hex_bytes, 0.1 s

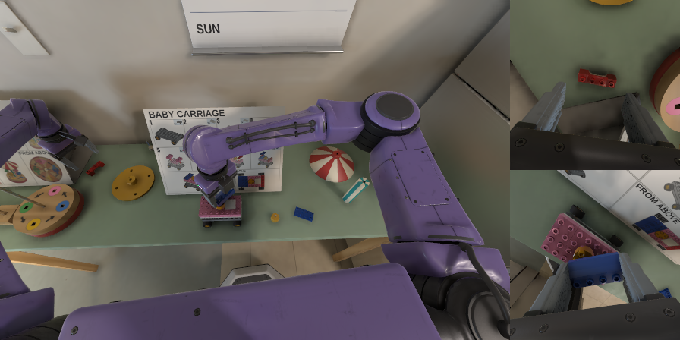R -95 485 239, 0 100 0, 67 0 74, 63. L -629 539 412, -11 99 5, -42 0 -91, 76. Base. Camera 616, 0 83 55, 100 0 0

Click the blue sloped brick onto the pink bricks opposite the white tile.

83A7C07F97F280372073B80080080080080080031E800800800
